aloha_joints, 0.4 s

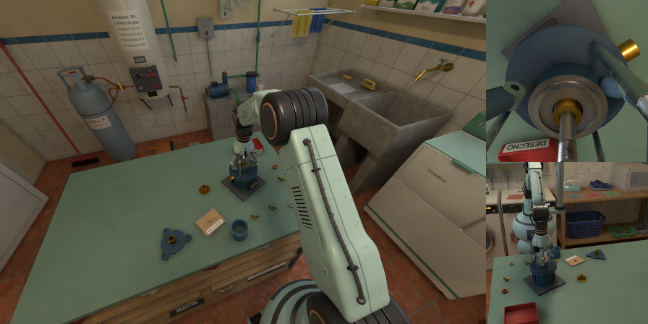R joints 3 44 78 0 54 -52, 598 -27 962, 0 0 -100, 65 76 0, 69, tips 0 -42 147, 37 22 146, -35 21 147. Torso joints 319. Base. Camera 44 182 1573, 66 -25 -71, -35 -94 0
[0.044, 0.774, 1.360, 0.001, 0.938, -0.903, 0.48, 0.000, -0.042, 0.147, 0.037, 0.022, 0.146, -0.035, 0.021, 0.147, 0.319, 0.000, 0.000, 0.000]

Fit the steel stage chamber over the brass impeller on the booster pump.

[0.045, 0.699, 1.324, 0.001, 1.049, -0.905, 0.61, 0.000, -0.051, 0.147, 0.044, 0.026, 0.146, -0.044, 0.026, 0.146, 0.320, 0.000, 0.000, 0.000]
